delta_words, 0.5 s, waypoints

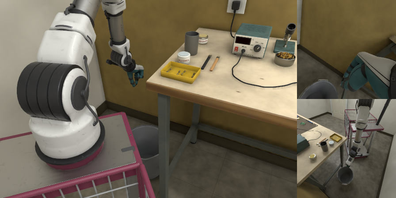R -95 644 1015, 1 100 1, 47 -1 88, 6, tips 15 30 124, 16 58 126, 6 44 67, -10 41 59. Camera 1320, -2 60 80, 100 4 0

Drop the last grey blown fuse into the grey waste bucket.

R down 174 near 1 tipaway 0 close 6t500506498i501493498m500500500r500500500
